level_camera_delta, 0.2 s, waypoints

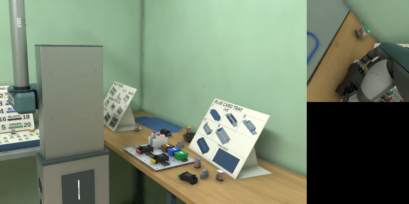R -391 535 2055, 22 98 2, -28 4 96, 53, tips 15 2 124, 15 97 125, 6 44 69. Base. Camera 556, 0 19 98, 100 -2 0

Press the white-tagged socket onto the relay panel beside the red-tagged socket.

R500491500500501501484t501522500i501478502m500500497 B500500500
